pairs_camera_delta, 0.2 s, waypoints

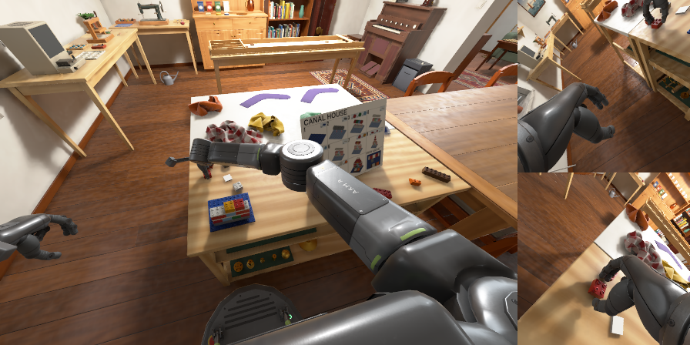R -224 -4 738, -1 66 75, -34 -71 62, 44, tips 15 17 124, 23 76 125, 7 76 125, -10 40 66, -22 39 59. L -502 178 440, -1 66 75, 14 75 -65, 42, tips 15 -18 124, 24 -75 125, 7 -75 126, -10 -41 66, -21 -39 60. Base. Head -13 46. Camera 587, 1 -66 -75

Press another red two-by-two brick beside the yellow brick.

R: position x=+0 y=+6 z=+7 rotation rx=+0.0 ry=-0.4 rz=+0.1 grip=-8 thumb thumb_x=+0 thumb_y=+4 thumb_z=+0 index index_x=+0 index_y=-5 index_z=+0 middle middle_x=+0 middle_y=-3 middle_z=+0 little little_x=+0 little_y=+0 little_z=+0 | L: position x=+0 y=+0 z=+0 thumb thumb_x=+0 thumb_y=+0 thumb_z=+0 index index_x=+0 index_y=-1 index_z=+0 middle middle_x=+0 middle_y=+0 middle_z=+0 ring ring_x=+0 ring_y=+0 ring_z=+0 little little_x=+0 little_y=+0 little_z=+0 | base forward=+0 left=+0 turn_left=+0.0
